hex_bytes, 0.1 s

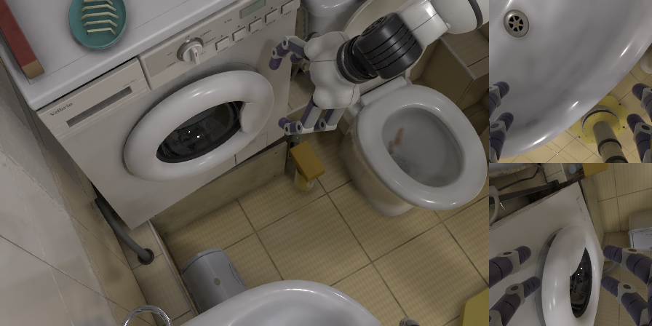R 80 1060 623, -43 87 25, 15 35 -93, 120, tips 29 -78 234, 29 67 234, -29 67 234, -29 -67 234. L 273 1068 -9, 0 100 0, 32 0 95, 202, tips 29 117 235, 29 -117 235, -29 -117 235, -29 117 235. Camera 1931, -2 92 39, 100 3 0

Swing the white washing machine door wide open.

8097B589183D78178076480082B8008007E08008007E080080081F8007FF7FF8008008007FF000800800800800800800800800800800800800
